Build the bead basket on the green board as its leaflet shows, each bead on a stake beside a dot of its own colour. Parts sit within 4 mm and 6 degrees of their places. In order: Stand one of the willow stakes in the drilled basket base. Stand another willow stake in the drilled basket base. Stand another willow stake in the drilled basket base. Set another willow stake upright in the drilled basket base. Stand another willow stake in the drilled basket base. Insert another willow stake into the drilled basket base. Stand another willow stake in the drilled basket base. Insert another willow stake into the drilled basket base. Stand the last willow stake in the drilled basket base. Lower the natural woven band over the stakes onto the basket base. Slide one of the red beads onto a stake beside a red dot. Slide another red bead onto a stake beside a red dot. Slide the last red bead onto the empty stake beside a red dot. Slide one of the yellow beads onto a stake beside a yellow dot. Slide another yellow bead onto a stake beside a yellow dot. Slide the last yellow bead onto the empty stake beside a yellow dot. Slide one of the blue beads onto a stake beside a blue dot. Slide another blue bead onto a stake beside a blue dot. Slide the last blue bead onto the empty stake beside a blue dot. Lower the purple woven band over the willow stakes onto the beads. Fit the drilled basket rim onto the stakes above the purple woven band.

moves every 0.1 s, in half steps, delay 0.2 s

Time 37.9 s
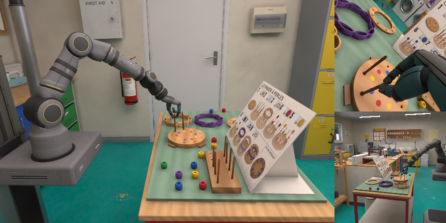C519 R504595501504600504600497495000t513532604i513548605m506537557e417509465

Rt501498500i500503500
Rt500497500i499503500
Rt500496500i499503500m500500502
Rt500496500i500503500
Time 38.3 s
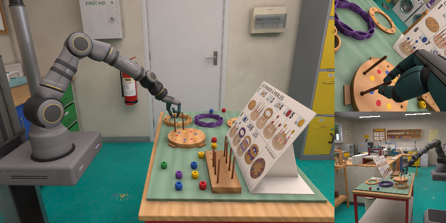C519 R504595501504600504600497495001t513530604i513550605m506537557e417509465

Rt500496500i500502500
Ri500502500m500500502
R500484498
R500460498m500500502
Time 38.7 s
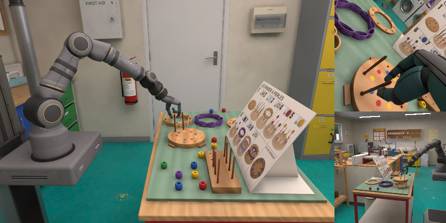C519 R504595501504600504600497495007t513526604i513553605m506537559e416509465

R511442484m500500502
R530440459
R553454429498500502500
R571474406
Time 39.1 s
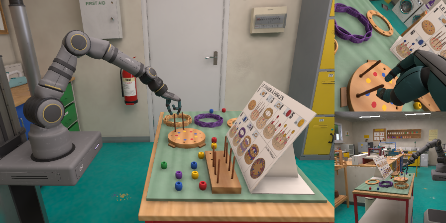C519 R505589500504600504600497495008t513525604i513554605m506537562e416508464

R580490393
R585500388498500502500
R585502386
R585502386
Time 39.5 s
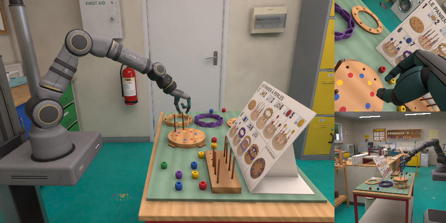C519 R516585486503600502600497495008t513525604i513554605m506537562e420507457

R585502386500500502500
R585502386
R585504386498500502500
R585504386
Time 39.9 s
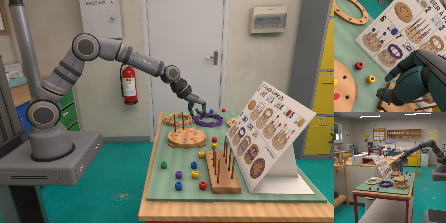C519 R529585468501600501600499495008t513525604i513554605m506537562e430510450

R583504390
R580506395500500500500
R564516413500500500500
R544532441
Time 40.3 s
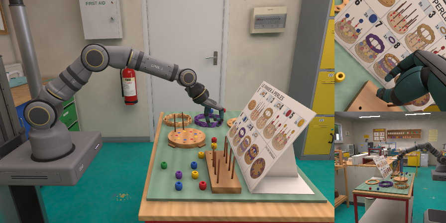C519 R543586450500600500600500495008t513525604i513554605m506537562e440518441

R523544468
R509552487
R503544496
R500528498
